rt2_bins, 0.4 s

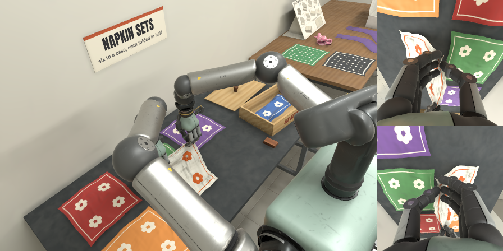R 640 -98 154, 0 0 -100, -100 -6 0, 0, tips 0 -9 144, 23 6 146, 0 8 146, -23 6 145. L 627 89 149, 1 -1 -100, 100 7 1, 0, tips 0 8 144, 23 -6 146, 0 -10 146, -23 -6 145. Base. Camera -4 435 934, 59 -49 -64, -69 -72 -9

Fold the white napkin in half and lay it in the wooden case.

0 117 127 169 128 128 128 255 128 128 128 128 128 128 128 128 128 128 128 128 118 128 168 128 128 128 255 128 128 128 128 128 128 128 128 128 128 128 128 128 128 128
